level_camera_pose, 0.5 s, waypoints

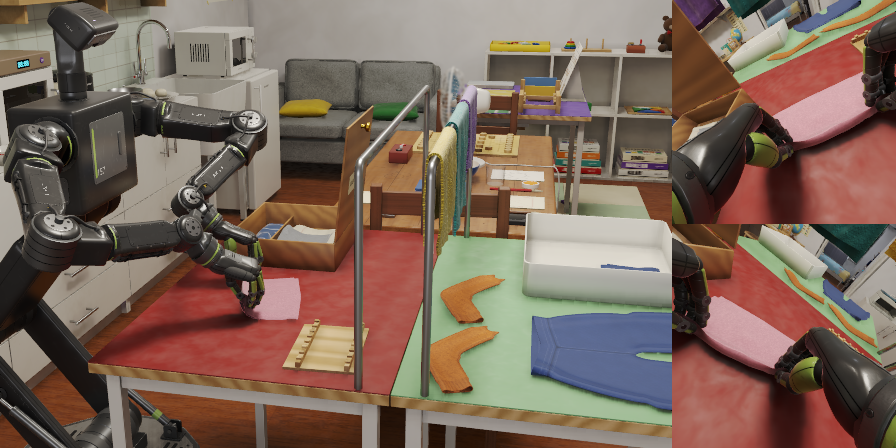R -198 713 1713, 11 97 20, 98 -14 11, 0, tips 14 38 124, 20 51 126, 4 49 125, -12 53 121, -28 49 109. L -215 713 1865, 19 97 -16, -98 17 -12, 0, tips 15 -40 124, 21 -54 126, 4 -53 125, -12 -52 121, -28 -50 109. Base. Camera 1527, 0 30 95, 100 1 0
R450678678511597520598486511000t500500500i500500500m500500500r500500500l500500500 L446678716519597484402517488000t500500500i500500500m500500500r500500500l500500500 B500500500

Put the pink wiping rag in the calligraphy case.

R448681678511597520598487512001t503513495i499490496m500496498r500501500l500501500 L444681716519597484402517488000t501487495i499510496m500503499
